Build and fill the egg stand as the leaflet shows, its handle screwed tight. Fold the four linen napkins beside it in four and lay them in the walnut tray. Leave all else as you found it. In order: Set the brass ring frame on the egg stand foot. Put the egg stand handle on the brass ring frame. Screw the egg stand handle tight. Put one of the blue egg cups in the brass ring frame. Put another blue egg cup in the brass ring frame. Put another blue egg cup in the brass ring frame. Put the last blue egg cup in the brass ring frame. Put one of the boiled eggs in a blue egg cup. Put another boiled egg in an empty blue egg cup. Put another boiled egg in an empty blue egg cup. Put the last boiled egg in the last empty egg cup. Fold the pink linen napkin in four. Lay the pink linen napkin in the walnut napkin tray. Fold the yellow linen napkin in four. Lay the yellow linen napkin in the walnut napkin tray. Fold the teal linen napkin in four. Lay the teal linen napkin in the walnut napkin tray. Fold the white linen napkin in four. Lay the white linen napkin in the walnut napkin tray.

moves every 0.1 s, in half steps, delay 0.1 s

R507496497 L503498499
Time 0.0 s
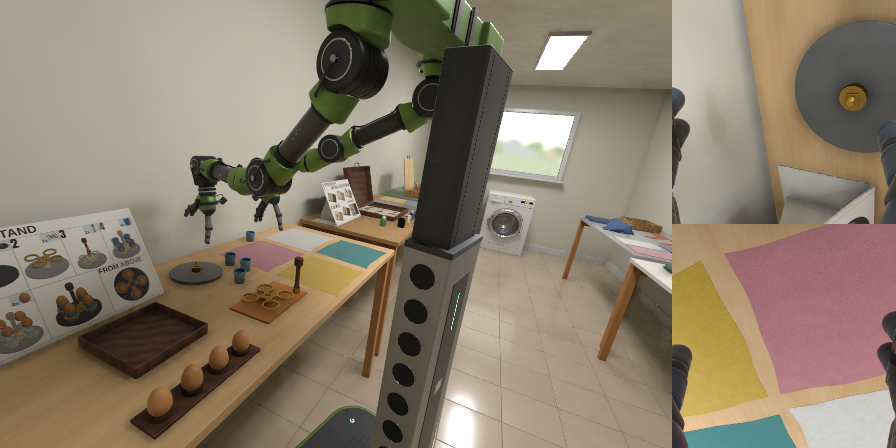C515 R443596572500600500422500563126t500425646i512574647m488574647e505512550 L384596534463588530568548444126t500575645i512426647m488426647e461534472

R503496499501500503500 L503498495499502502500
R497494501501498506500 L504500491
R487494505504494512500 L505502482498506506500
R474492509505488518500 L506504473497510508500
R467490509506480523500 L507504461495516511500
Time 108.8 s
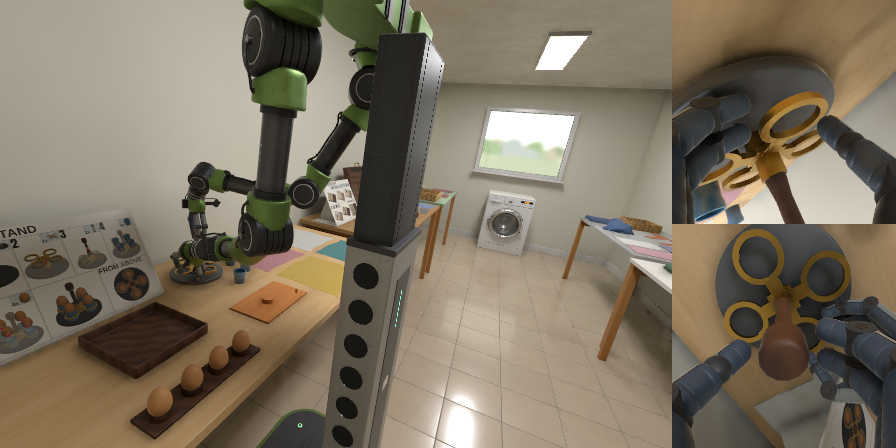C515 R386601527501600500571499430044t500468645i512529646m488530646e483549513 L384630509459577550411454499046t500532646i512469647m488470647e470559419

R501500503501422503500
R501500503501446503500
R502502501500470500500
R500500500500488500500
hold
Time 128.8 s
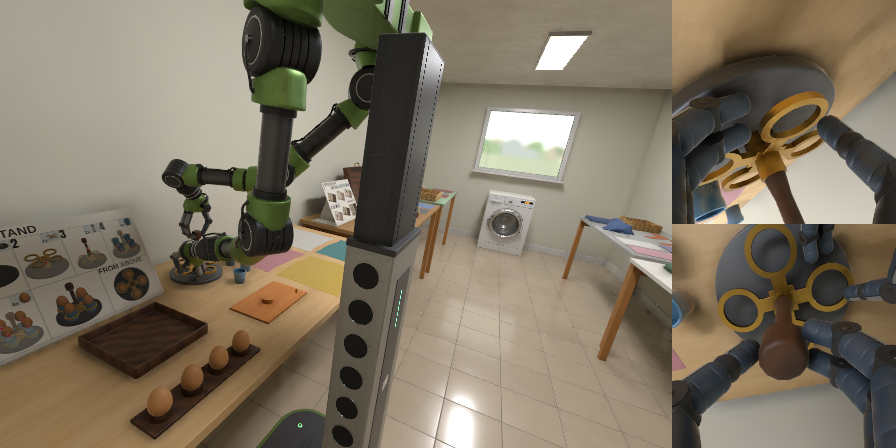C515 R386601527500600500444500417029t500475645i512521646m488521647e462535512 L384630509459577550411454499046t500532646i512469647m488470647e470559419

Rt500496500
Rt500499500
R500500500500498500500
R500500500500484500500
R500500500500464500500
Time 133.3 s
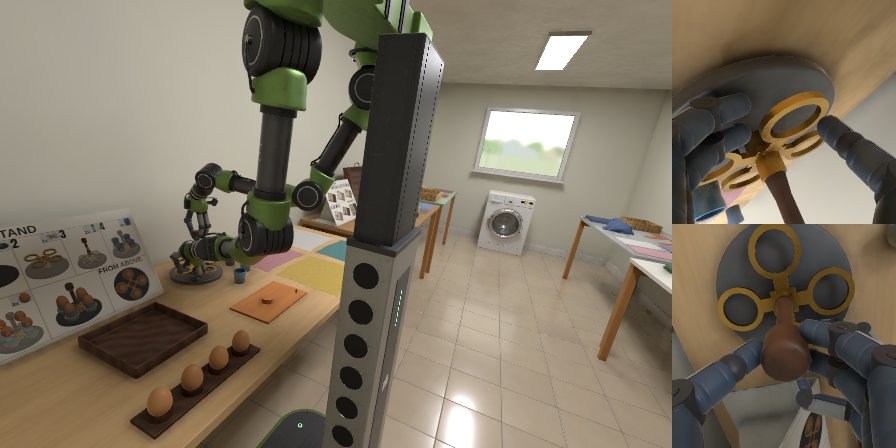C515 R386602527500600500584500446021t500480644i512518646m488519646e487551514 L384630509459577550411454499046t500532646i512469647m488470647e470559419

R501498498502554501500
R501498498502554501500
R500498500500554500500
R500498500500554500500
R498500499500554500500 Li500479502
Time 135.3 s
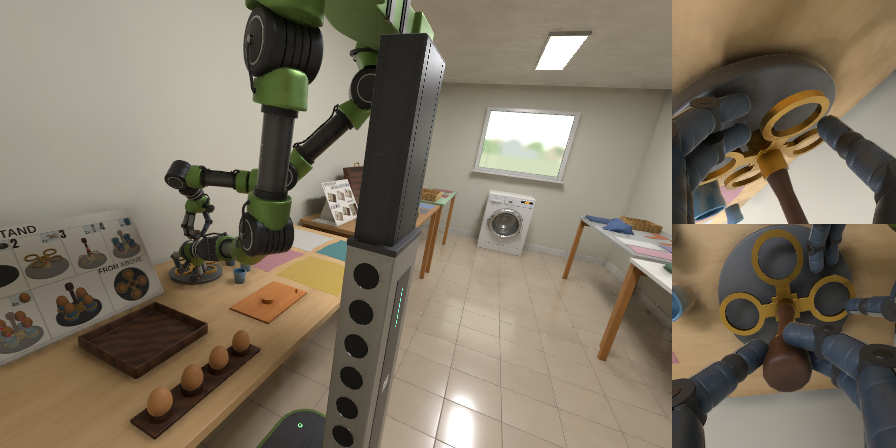C515 R387602527500600500451500413016t500481644i512508643m488522647e464537512 L384629509459576550412453498046t500532646i512469647m488470647e469559420

hold
Ri500502500
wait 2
R489498502501502503500t500511496i500501500m500486495
Rt500499500i500499500m500499500 Li500480501
Rt500498500i500502500m500501500
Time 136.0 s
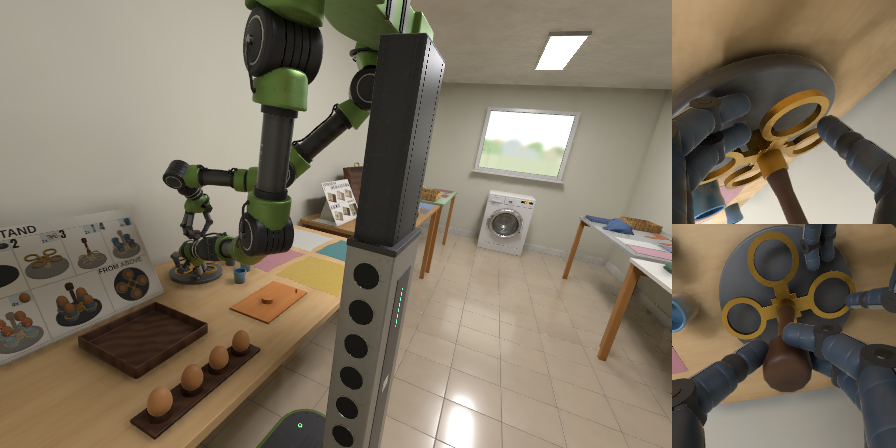C515 R387602527501600500445501417016t500481644i512508643m488522647e462535512 L384629509459576550412453498046t500532646i512469647m488470647e469559420

Rt500498500i500503500m500503500
Rt500497500i500505501m500504500
R489496505t500492500i500516502m500507499
Rt500481501i500528504m500514500 Li500481501
Rt500478500i500530503m500513499
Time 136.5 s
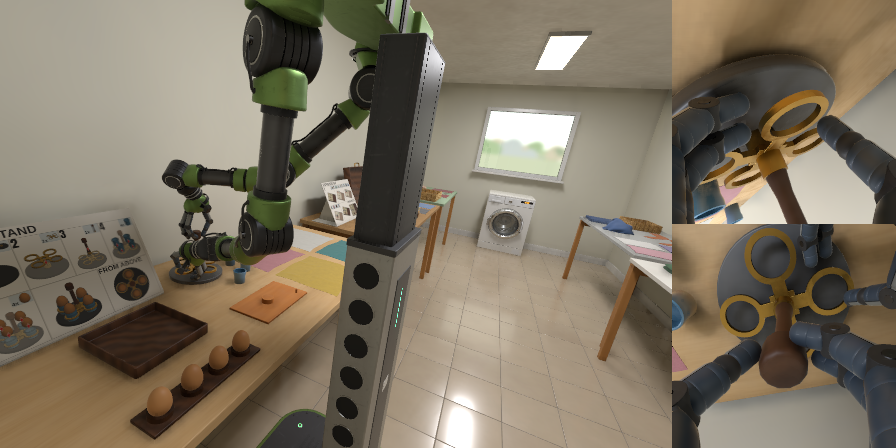C515 R386601527500600501444501417031t500474645i512516644m488528647e462535512 L384629509459576550412453498046t500532646i512468647m488470647e469559420

Rt500488501i500523502
Rt500497500i500509500 Li500482502
Ri500501500
Li500483502
hold
hold
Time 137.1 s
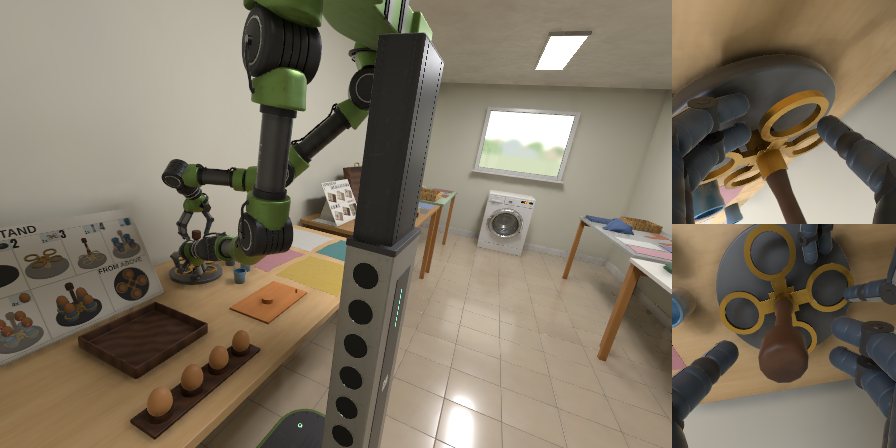C515 R386601527500600500444500417063t500459645i512539646m488539646e461535512 L384629510459576550411454498046t500532646i512468646m488470647e470559419

R501498498500496500500 Li500483502
R501494498500492500500
R501488498500484500500
R501482498500476500500 Li500484502
R501476498500468500500
R501472498500464500500
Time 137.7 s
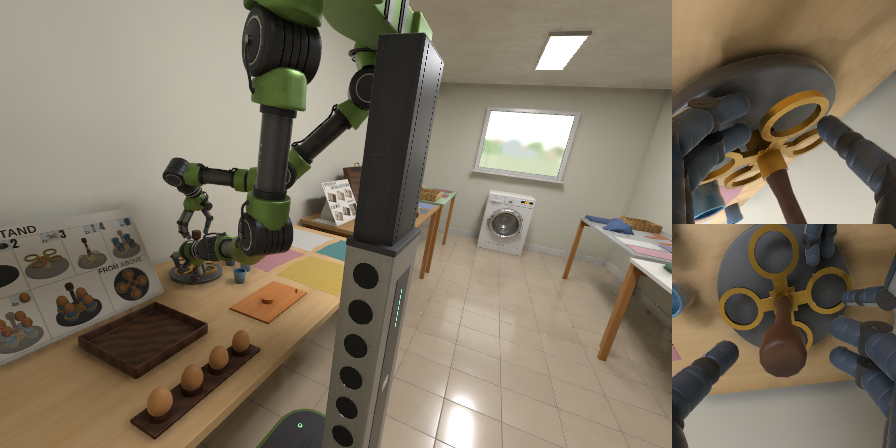C515 R386599527500600500453500412062t500459645i512539646m488539646e463536512 L384630509459576550411454498046t500532646i512468646m488470647e470559419

R502472501500462500500
R502470501500460500500
R504470508500460500500 Li500484503
R510472517502460501500
R521478541501470503500 L504508491
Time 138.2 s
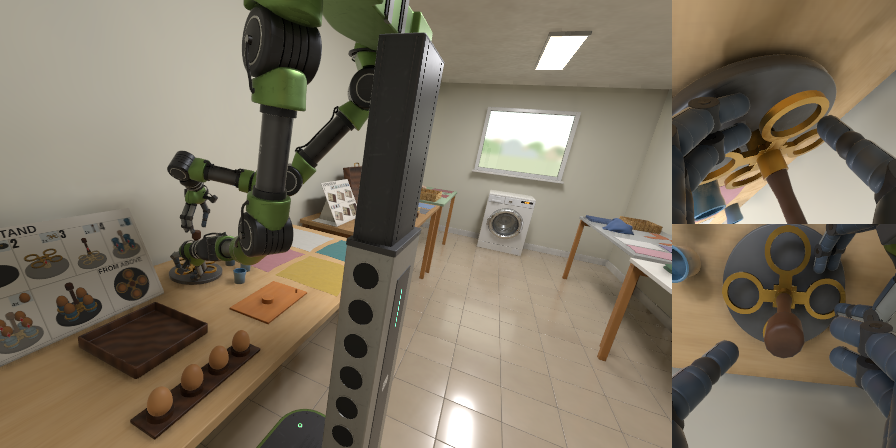C515 R386593528500600500480500402062t500459645i512539646m488539646e468540511 L384629509459576550411454498046t500532646i512469647m488470647e470559419

R534486564501480506500 L504502491i500484502
R541494583500490507500 L503490488
R546498589502496508500 L506476484m500499500
R545498591502500508500 L510458482498500499500
R544500592502500508500 L515448481495500497500t500502500i500491499m500497500
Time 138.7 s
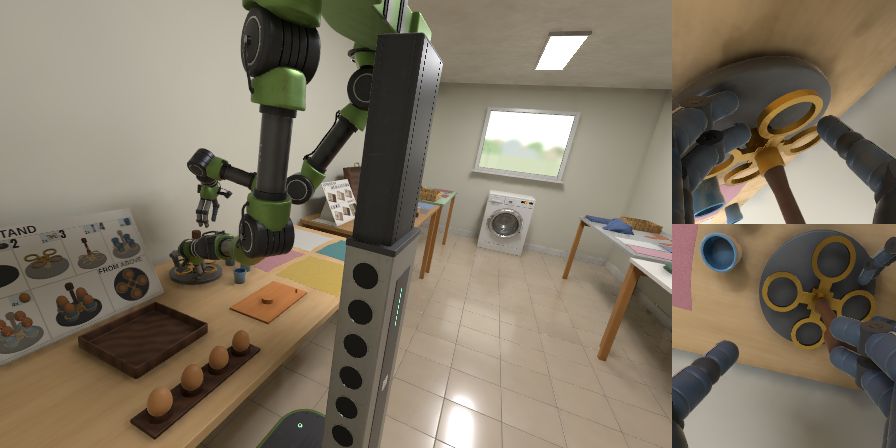C515 R393591542496600500492500400062t500459645i512539646m488539646e478547516 L384627508459577549411454499052t500532646i512457649m488469647e471559418

R536504594 L525446478494500491500i500507498
R527510596501500506500 L534452477490500486500t500504500i500510498m500496500
R519512597501500506500 L542456477486500481500
R516514598501500506500 L545460480485500480500t500505500i500503499m500496500
R515514599501500506500 L548462482483502479500
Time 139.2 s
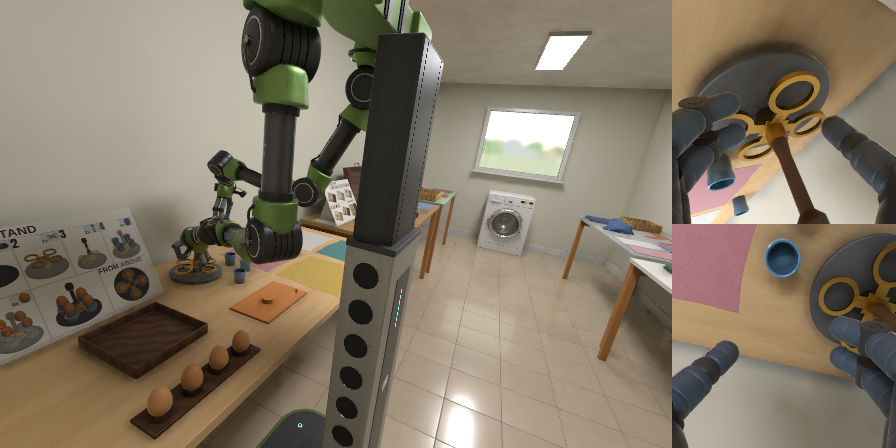C515 R399593562491600500492500400062t500459645i512539646m488539646e485550522 L390617503466583544408461501054t500536645i512463647m488465647e476559411

R513514598501500506500 L552466484483502479500t500504500i500499500m500496500
R513514598501500506500 L554468495483502479500t500502500
R513514598501500506500 L556470506485502480500i500498500
R513512598503500507500 L557476516486502481500t500501500
R512512600503500507500 L555478525487502484500i500499500
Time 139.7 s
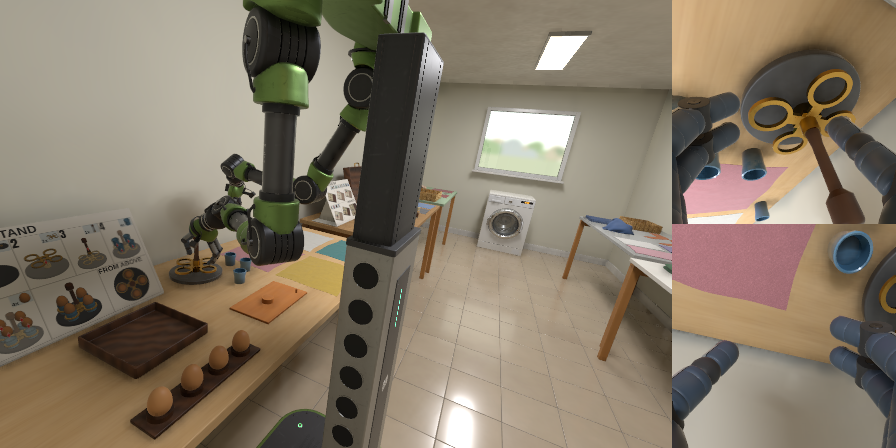C515 R402596583488599500492499400062t500459645i512539646m488539646e486549529 L401610501479592534403476506061t500539645i512462647m488461647e477559409

R515512599503500507500 L553482533487502487500
R513512598501500506500 L549484538487502487500
R513512598501502506500 L548486540489502488500
R513514598501502506500 L547488541489502488500
R513514598501500506500 L548488540489502488500
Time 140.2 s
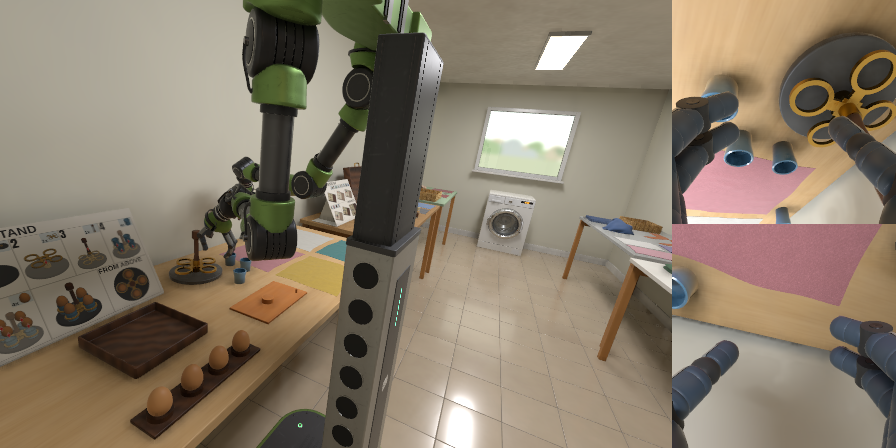C515 R405599605484599501492500400062t500459645i512539646m488539646e485546538 L412607508489596525401486509062t500540645i512461647m488461647e474559414

R515512597503500507500 L548488540489504488500
R513510598503500507500 L548486540489504488500
R513512595503500507500 L548488540491502489500
R513510588501500506500 L545488537491502489500
R512510575501500506500 L539490531492502490500
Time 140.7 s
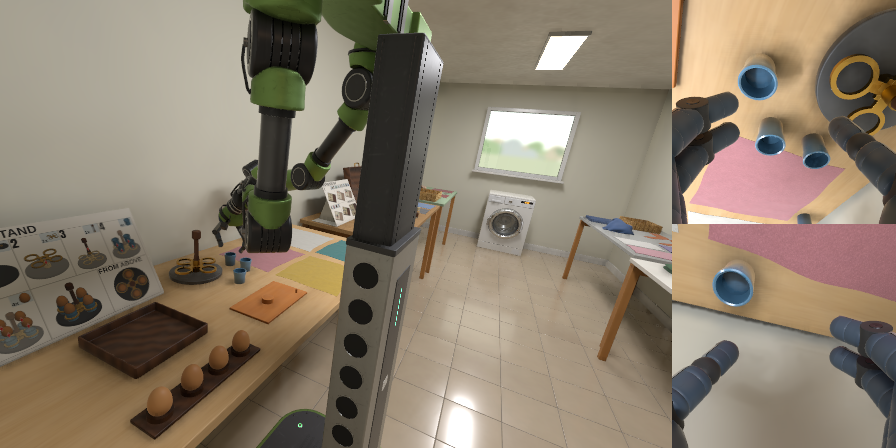C515 R407602626480598502492500400062t500459645i512539646m488539646e482540549 L423605517497598518401495511062t500540645i512461647m488461647e471558423

R510506557 L529490522494502491500
R506502538 L520494513
R503498517 L511496505
hold
R503498499
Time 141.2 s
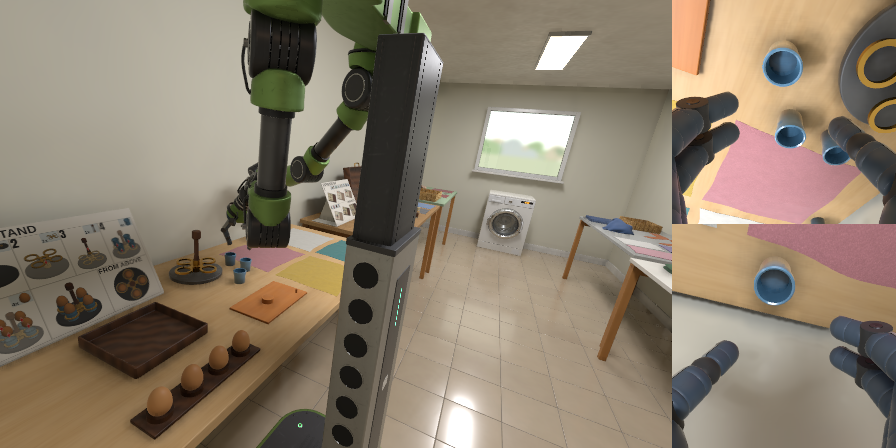C515 R409604636478598502492500400062t500459645i512539646m488539646e480535557 L428603521501599514401500512062t500540645i512461647m488461647e469558428

hold
hold
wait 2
R501496496
R502496494
R502496494
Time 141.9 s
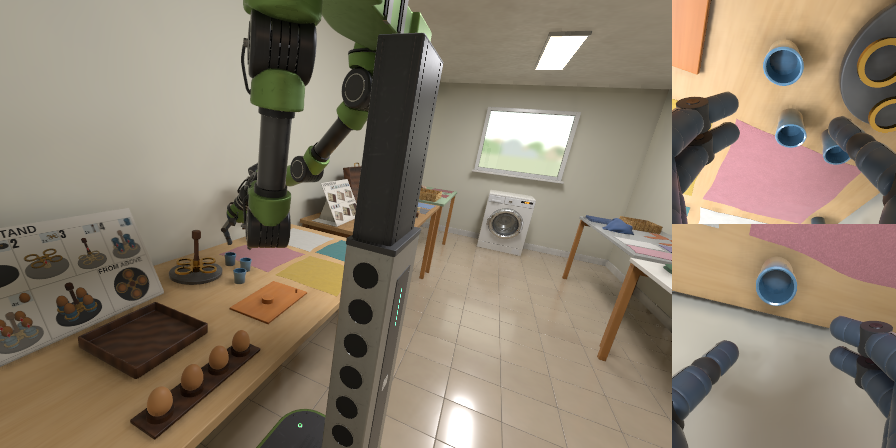C515 R409604637478597502492500400062t500459645i512539646m488539646e480534557 L428603521502599514401500513062t500540645i512461647m488461647e469558428

hold
L499500497
hold
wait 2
R502500497 L501502496
R502514497e499514502 L501516496e498516503
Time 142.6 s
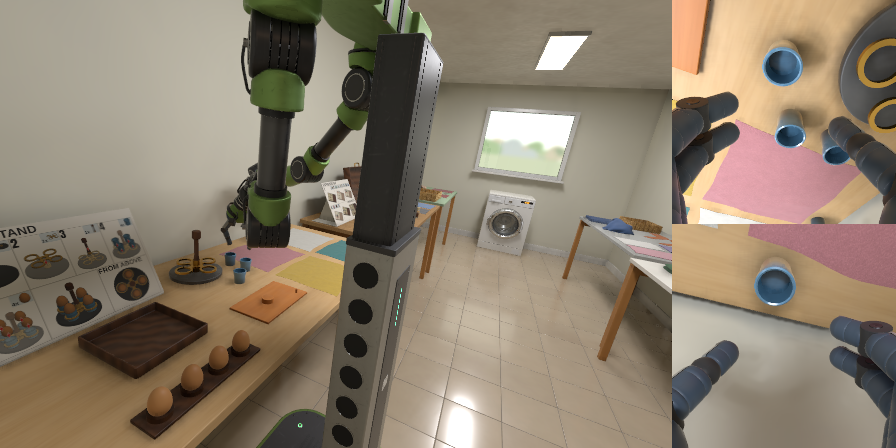C515 R409604636478598502492500400062t500459645i512539646m488539646e480535557 L428604521502599514401500513062t500540645i512461647m488461647e469558428

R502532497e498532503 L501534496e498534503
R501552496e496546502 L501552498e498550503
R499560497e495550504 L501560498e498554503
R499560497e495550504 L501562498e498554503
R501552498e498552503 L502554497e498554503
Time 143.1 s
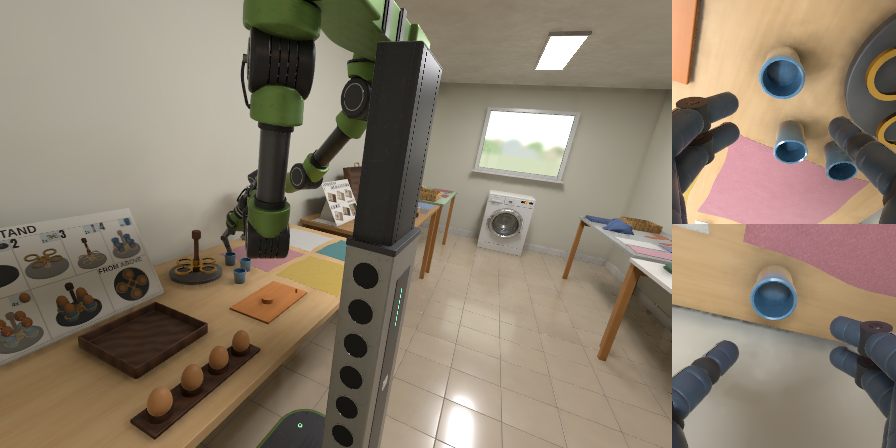C515 R409613636478597502492500400062t500459645i512539646m488539646e480541557 L427613521502599514401500512062t500540645i512461647m488461647e469564428

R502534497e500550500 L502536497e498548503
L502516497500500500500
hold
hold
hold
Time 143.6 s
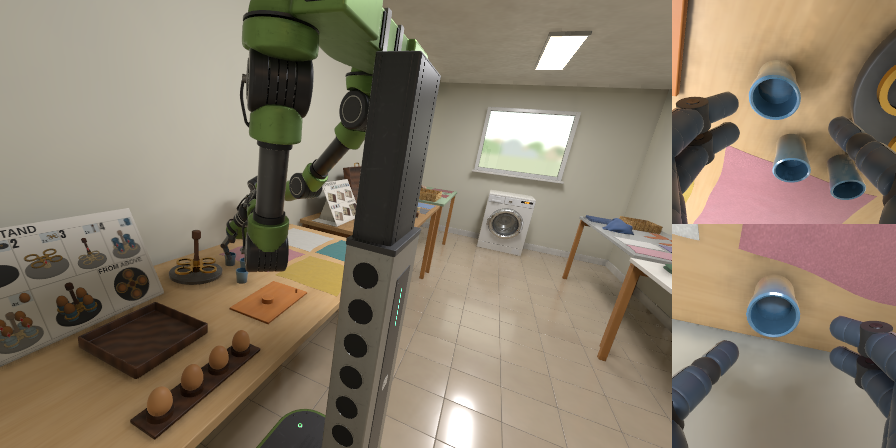C515 R409619636478597502492500400062t500459645i512539646m488539646e480550557 L428618521502599514401500513062t500540645i512461647m488461647e469573428

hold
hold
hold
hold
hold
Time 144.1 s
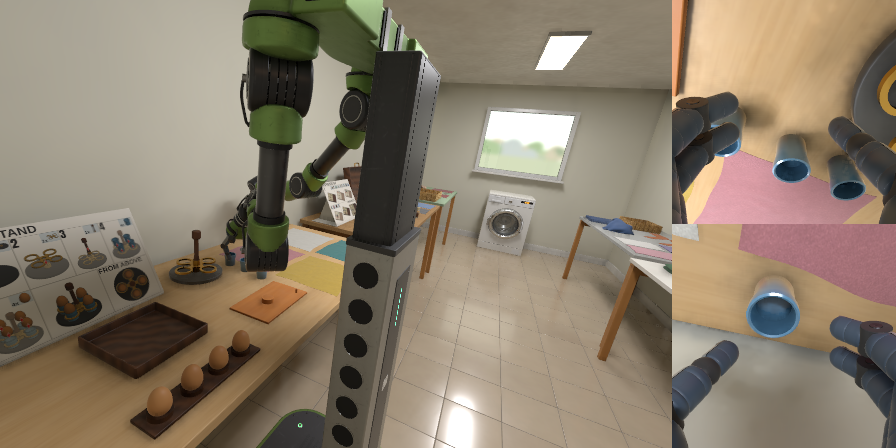C515 R409619636478598502492500400062t500459645i512539646m488539646e480550557 L428619521502599514401500512062t500540645i512461647m488461647e469573428

R501500498 L504500501
R500502500 L509500504500498500500
R501506503 L518502512500494500500
R501508503 L527504521500492500500
R501514503 L539506528500490500500
R499516504 L544506532500488500500
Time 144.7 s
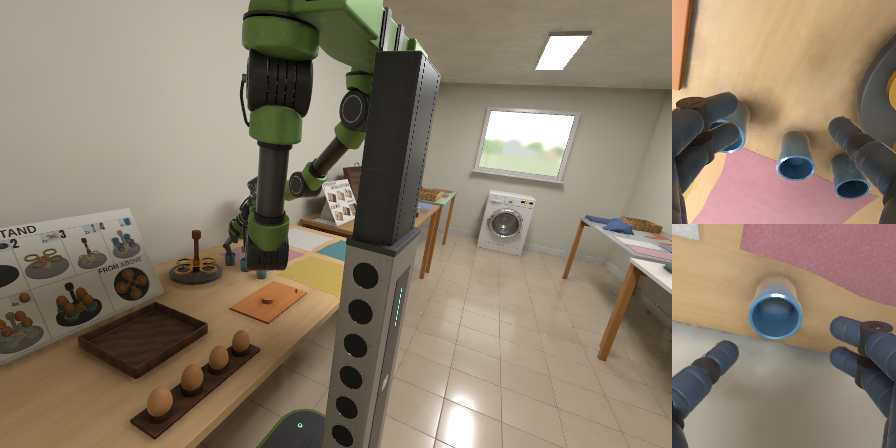C515 R409620637478598502492500400062t500459645i512539646m488539646e480549557 L430619523501599514400500510062t500540645i512461647m488461647e469573430

R498520506 L548504537500486500500
R498522506499502502500 L548506537500486500500
R499524504 L549506538500486500500
R501524503 L547512534500488500500
R501526498 L539524528500490500500
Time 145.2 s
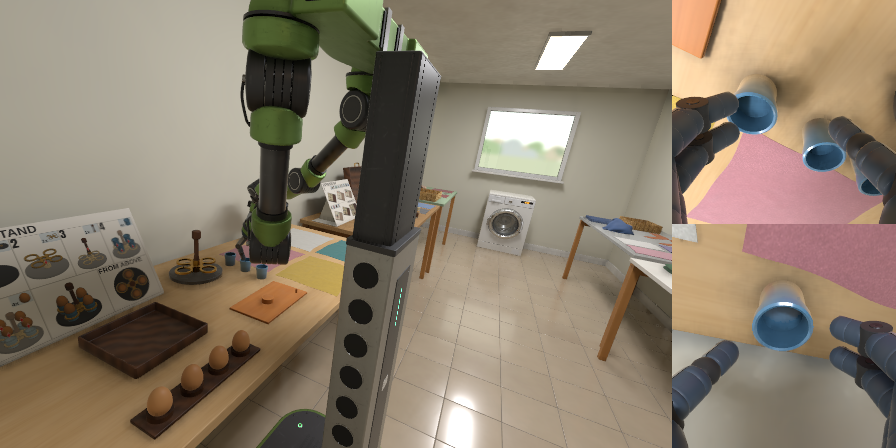C515 R408625638477597502491500400062t500459645i512539646m488539646e477546560 L440621531500599514400500500062t500540645i512461647m488461647e470571437

R502522497 L527538518501492498500
R502518494 L513546509
R502514494 L506544502
R501510496 L504534498500500500500
R501506498 L502524497
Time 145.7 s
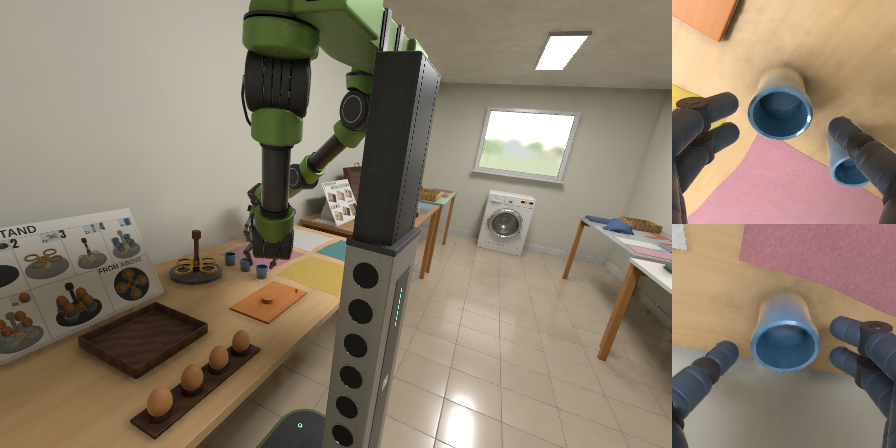C515 R408630639477597501491499400062t500459645i512539646m488539646e475542563 L445628535499599514400500495062t500540645i512461647m488461647e471570442

hold
hold
hold
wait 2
R503496495
hold
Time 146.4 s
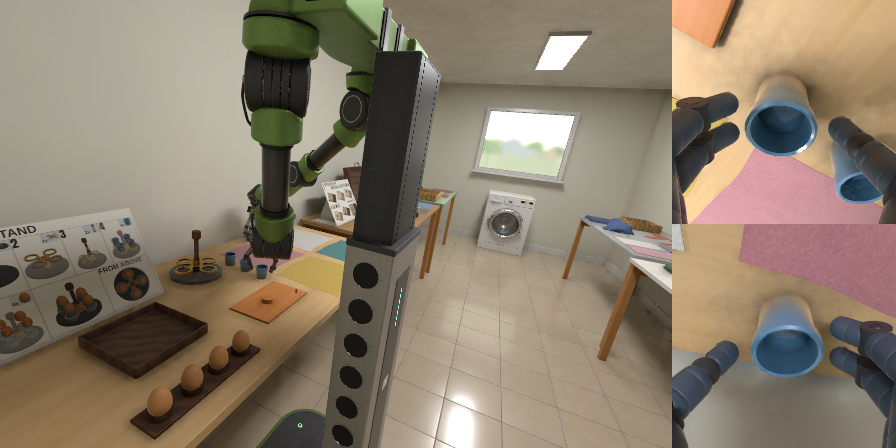C515 R408631639477597502491499400062t500459645i512539646m488539646e474540564 L445631535499599514400500495062t500540645i512461647m488461647e471570442

R503496495
hold
hold
Rt500504500i500496500m500496500 Lt500496500i500504500m500504500
Rt500512500i500488500m500488500 Lt500488500i500512500m500512500
Rt500512500i500488500 Lt500488500i500512500m500512500
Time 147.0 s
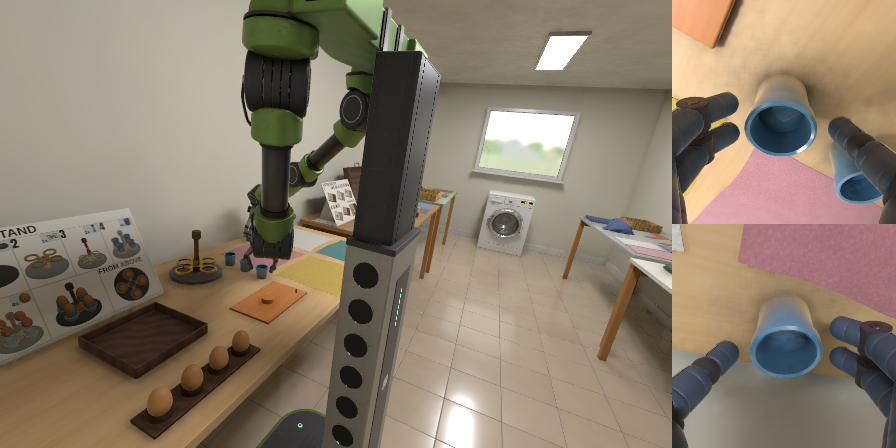C515 R408631639477597502491499400061t500460645i512539646m488539646e475541563 L445631535499599514400500495061t500540645i512461647m488462647e471570442

Rt500512500i500488500m500488500 Lt500488500i500512500m500512500
Rt500502500i500499500m500499500 Lt500498499i500502499m500502499
Rt500504499i500497499m500498499 Lt500496499i500503499m500503499
Rt500508497i500493498m500496498 Lt500492497i500506498m500506498
Rt500510497i500491498m500493498 Lt500490497i500507498m500507498
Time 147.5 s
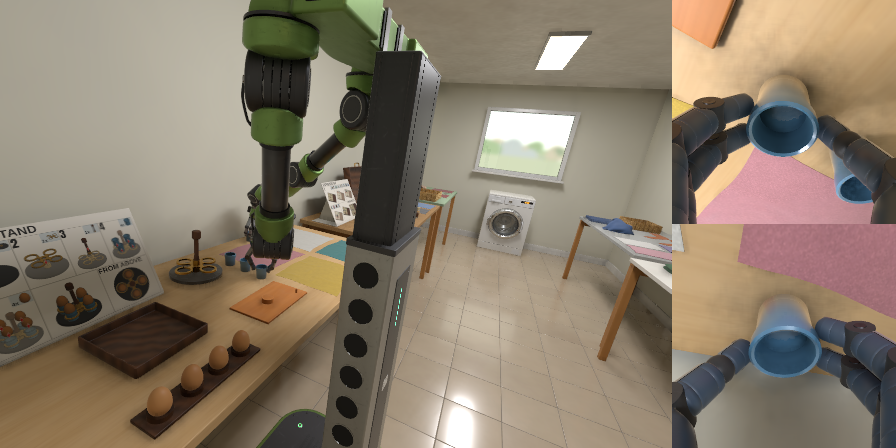C515 R408631639477597502491499400041t500470646i512530647m488528646e475541563 L445631535499599514400500495041t500530645i512471646m488472647e471570442

Rt500511497i500490498m500493499 Lt500489497i500509498m500509498
Rt500510498m500493499
hold
hold
L501492498
L501484498
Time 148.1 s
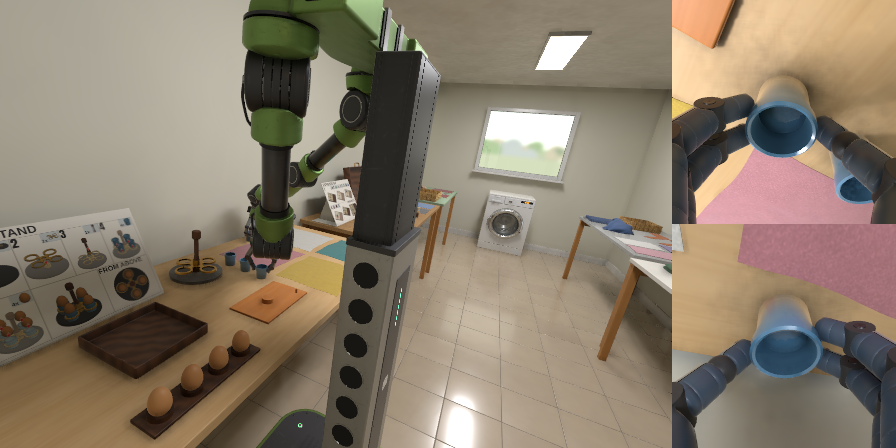C515 R408631639477597501491499400038t500472645i512529646m488527646e475541563 L445631535499599514400500495039t500528645i512472646m488472646e471570442

L501468498
L499456497
L496444492
R503494495 L487438487500502500500
R503490495 L474442478500504500500
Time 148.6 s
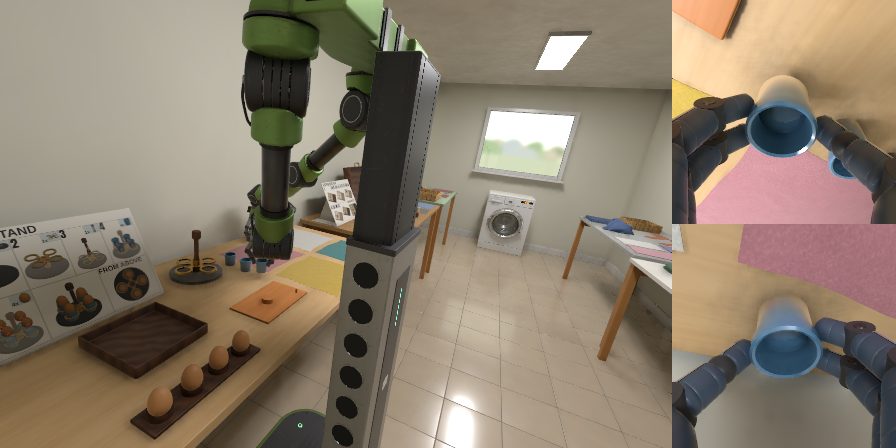C515 R408631639477597501491499400038t500472645i512529646m488527646e475541563 L445624535499599514400500495039t500528645i512472646m488472646e471570442

R503484495 L462452470500506500500
R505474496 L452468460500508500500
R506462494 L445480453500510500500
R504450493 L438490449500512500500
R506446487500498500500 L436494448500512500500
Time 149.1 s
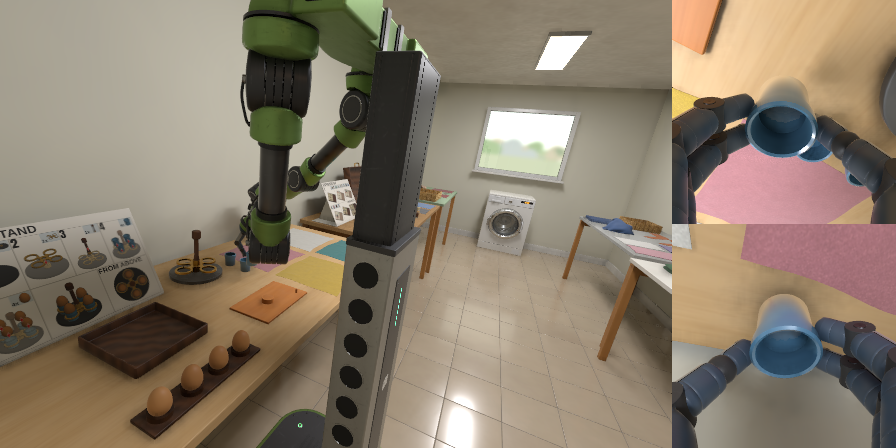C515 R409627638477597502491499400038t500472645i512529646m488527646e477545561 L435616528500599514400500501039t500528645i512472646m488472646e470571437

R504448476500494500500 L436498448500510500500
R505454465500492500500 L438498449500510500500
R501466452500488500500 L438498449501510503500
R500476447500486500500 L435496449501510503500
R497486443500484500500 L436496448501510503500
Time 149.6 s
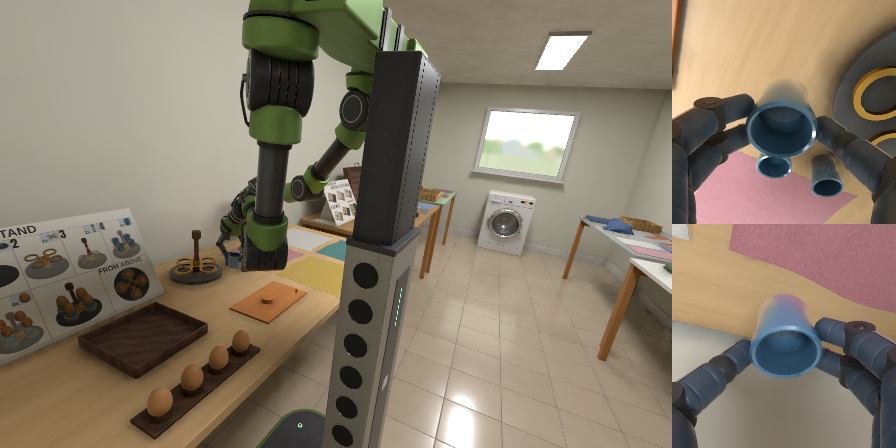C515 R409618632477597501496500400038t500472645i512529646m488527646e482552555 L422615518502599514400500509039t500528645i512472646m488472646e468573429

R497488440500484500500 L435496449500510500500
R497490440500484500500 L434496451500512500500
R499490441500486500500 L435498454500512500500
R499490441500484500500 L432498461500512500500
R497490440500484500500 L428498471500510500500
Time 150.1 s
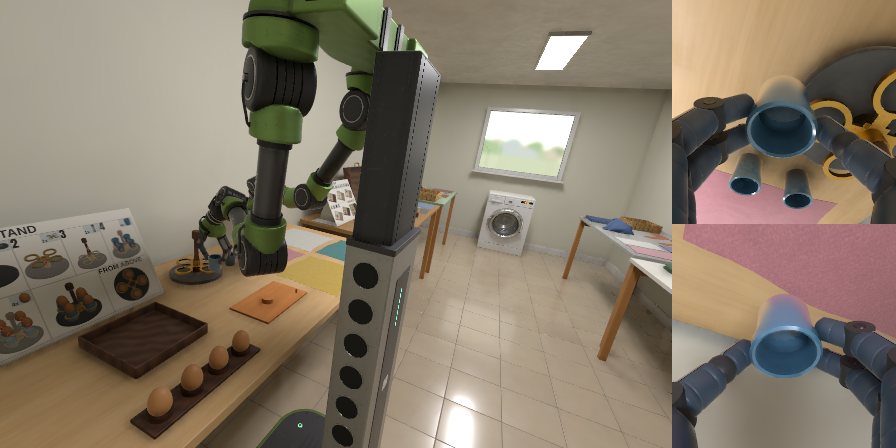C515 R408616621477597498507500400038t500472645i512529646m488527646e486559547 L408615508503599513401501517039t500528645i512472646m488472646e468573424

R498490438500484500500 L424498487502510501500
R497490440500484500500 L423500499501510503500
R497490440500486500500 L426500513501510503500
R499492441500486500500 L427500523499510502500
R497490443499484502500 L432502529500508500500
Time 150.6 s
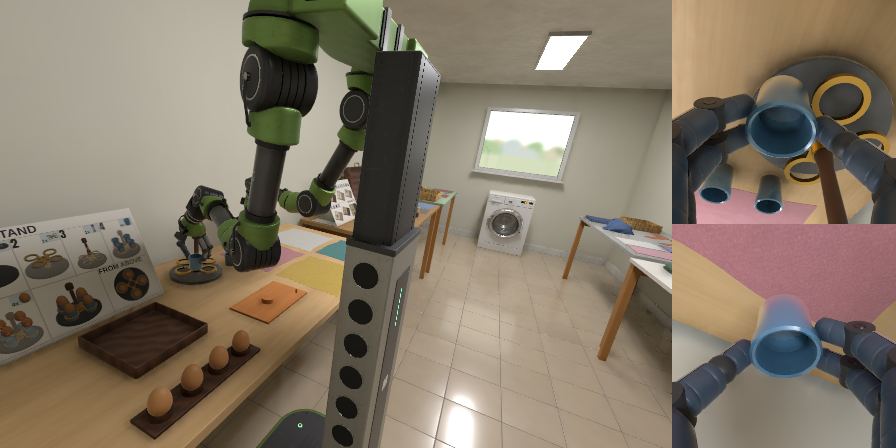C515 R407614608478597496518500402038t500472645i512529646m488527646e490563540 L392615507504599513403500525039t500528645i512472646m488472646e462572428

R497490443500484500500 L437504530500508500500
R497490447500486500500 L447510525
R497492450500488500500 L459514521502504501500
R499494463500490500500 L475518512
R501494474 L489516505
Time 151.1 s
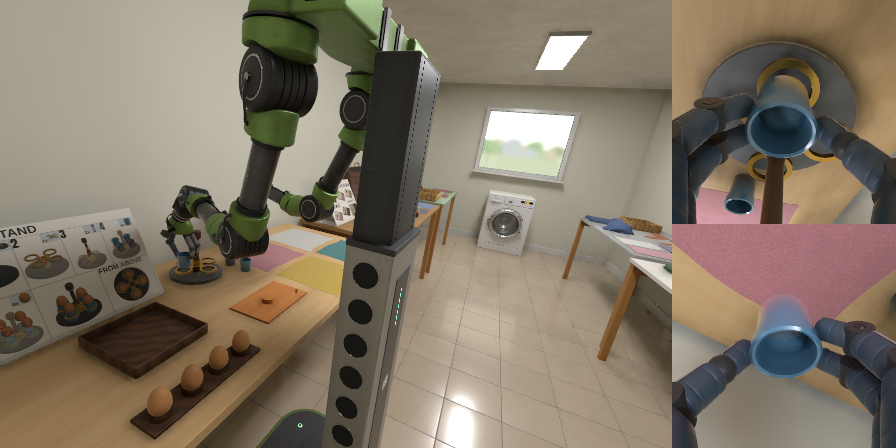C515 R406613597478597494528500404038t500472645i512529646m488527646e494566534 L380618513505599513404501529039t500528645i512472646m488472646e453569437

L497510501
R502496494
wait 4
R501498498
R500500500
hold
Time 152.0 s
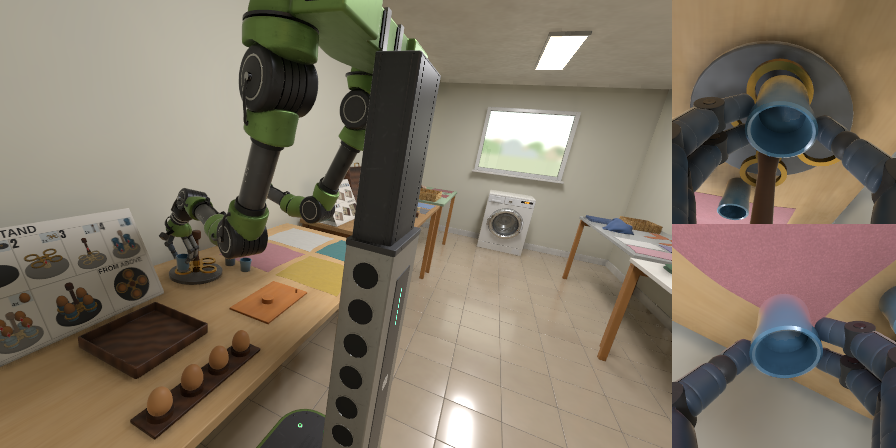C515 R406613595479597493530500405038t500472645i512529646m488527646e495567533 L379620514504599513404500529039t500528645i512472646m488472646e452568438

hold
hold
L504500498
L504502498
L504508498
L504512498
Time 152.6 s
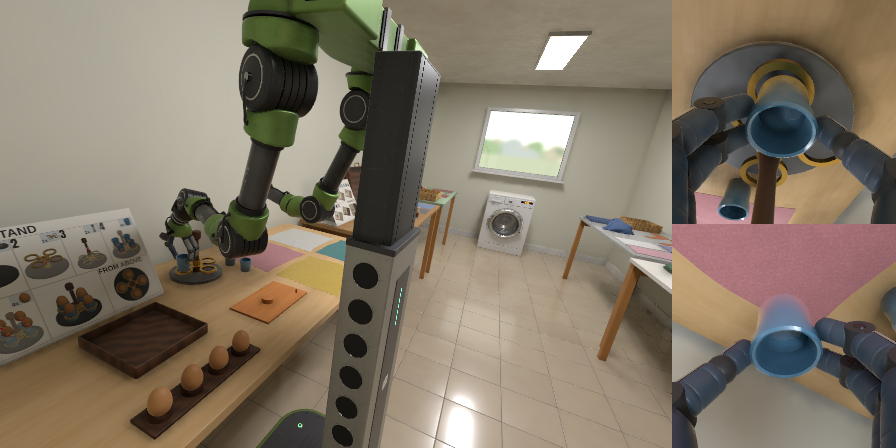C515 R406613595479597493530500405038t500472645i512529646m488527646e494567533 L379620514504599513404500529039t500528645i512472646m488472646e452569438

L504516498
L504518498
L501520498
L501520498
L501518498
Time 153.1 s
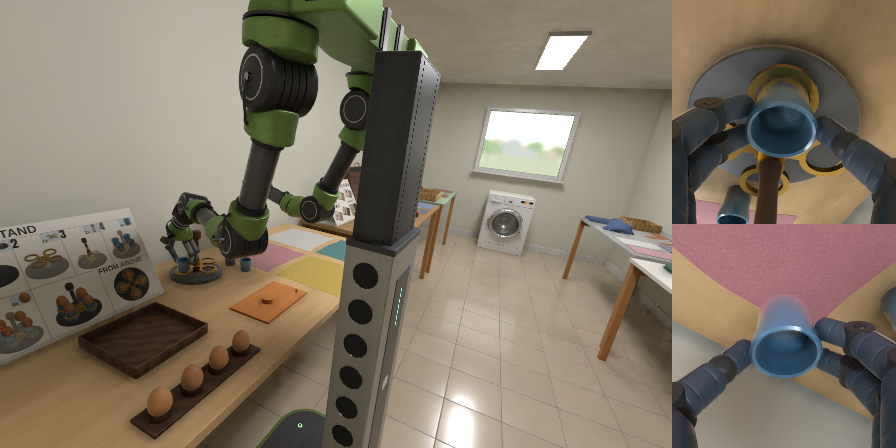C515 R406613595479597493530500405038t500472645i512529646m488527646e494567533 L379624514504599513404500529039t500528645i512472646m488472646e452569437

L501518498
L501514498
L501508498
hold
hold
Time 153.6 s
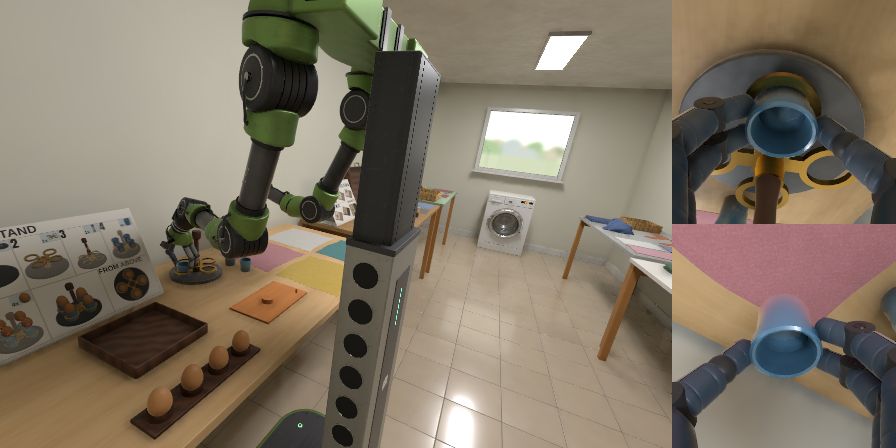C515 R406613595479597493530500405038t500472645i512529646m488527646e494567533 L379627514504599513404500529039t500528645i512472646m488472646e452569437

L502502497t500493499i500507499m500507499
Lt500498500i500502500m500502500
Lt500501500i500499500m500499500
Lt500502500i500498500m500498500
Lt500503500i500496500m500496500
Lt500504500i500495500m500495500
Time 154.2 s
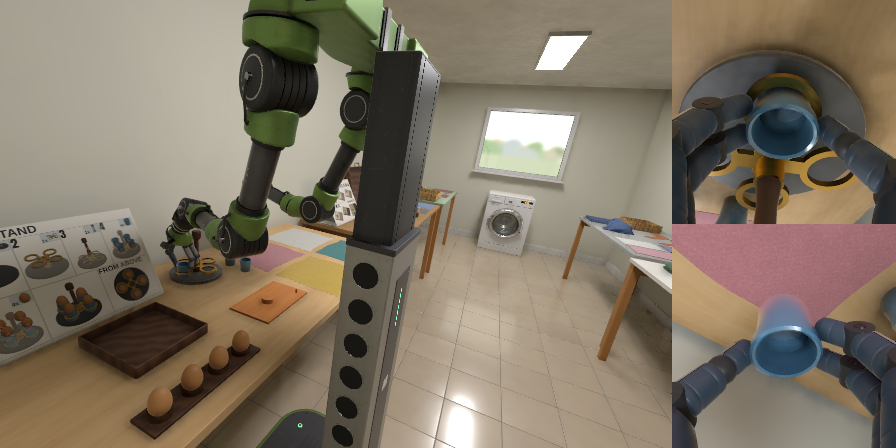C515 R406613595479597493530500405038t500472645i512529646m488527646e494567533 L379628514504599513404500529043t500530645i512471646m488471646e452569437

Lt500508500i500492500m500492500
hold
hold
hold
hold
hold
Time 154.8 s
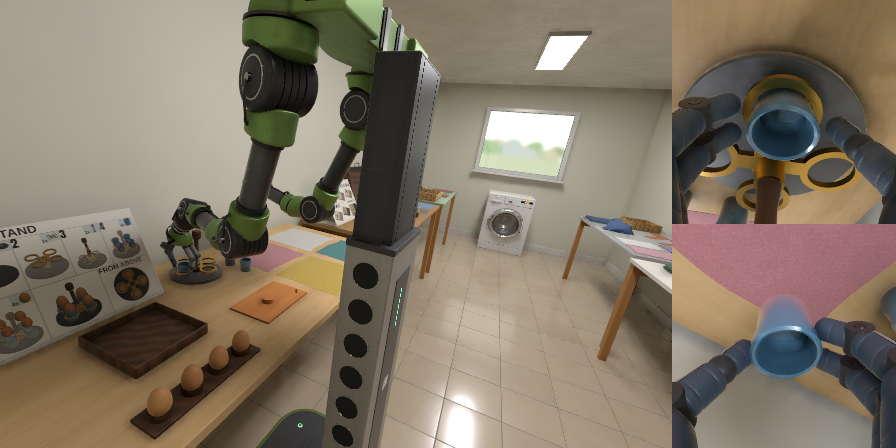C515 R406613595479597493530500405038t500472645i512529646m488527646e494567533 L379628514504599513404500529059t500538645i512462646m488463646e452569437

L501492498
L501486498
L501474496
L500464493
L507452483
L518448469500496500500
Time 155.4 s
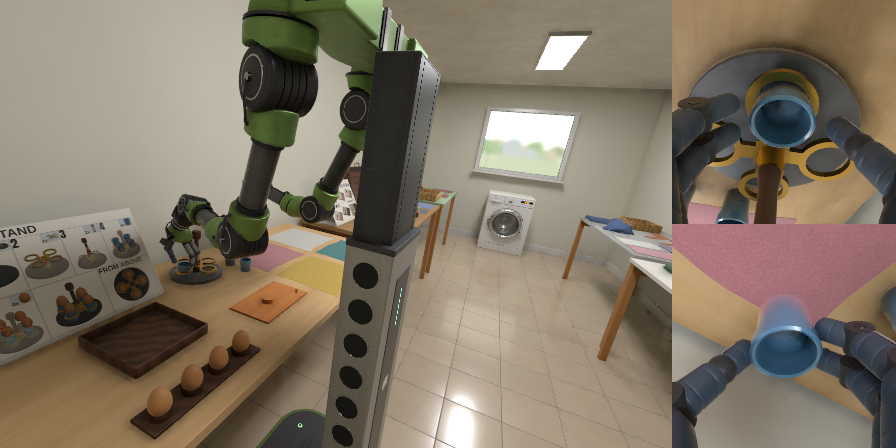C515 R406613595479597493530500405038t500472645i512529646m488527646e494567533 L379623513504599513404500529059t500538645i512462646m488463646e453569437

L535458451500494500500
L548472436500490500500
L556482427500488500500
L559486424500488500500
L560486425498488499500
